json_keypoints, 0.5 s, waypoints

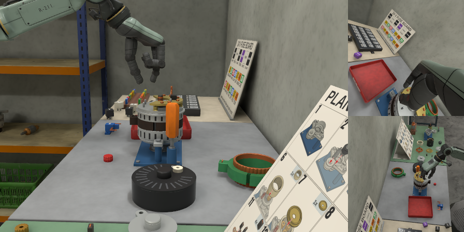R 595 -105 202, 6 -3 -100, 100 -4 6, 9, tips 20 36 148, 21 76 150, 8 53 90, -13 48 80. Base. Camera 238 -950 323, 45 86 -25, 89 -46 2
{"arm": {"points": [588.0, -101.4, 321.3, 580.5, -103.9, 200.7, 609.3, -105.1, 202.3], "thumb": [19.5, 36.3, 148.4], "index": [20.7, 75.8, 150.2], "middle": [7.9, 52.6, 89.5], "ring": [-13.4, 48.4, 79.8]}, "base": [0.0, 0.0, 0.000]}

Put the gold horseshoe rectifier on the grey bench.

{"arm": {"points": [622.5, -198.6, 330.1, 617.3, -195.6, 209.3, 642.3, -210.5, 211.4], "thumb": [19.1, 36.1, 148.7], "index": [20.3, 76.3, 150.2], "middle": [7.9, 52.5, 89.4], "ring": [-13.4, 48.4, 79.9]}}
